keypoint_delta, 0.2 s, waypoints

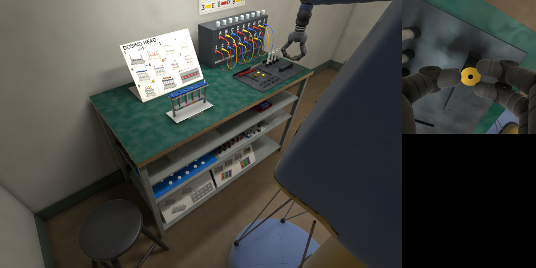R 595 613 1374, 0 100 0, 88 0 -48, 16, tips 0 -21 158, 15 18 160, -15 17 160. Base. Camera 1474, 0 68 73, 100 1 0

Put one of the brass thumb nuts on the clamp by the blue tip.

R461479471511500489487500509t500504498i500497499m500497499 B500500500
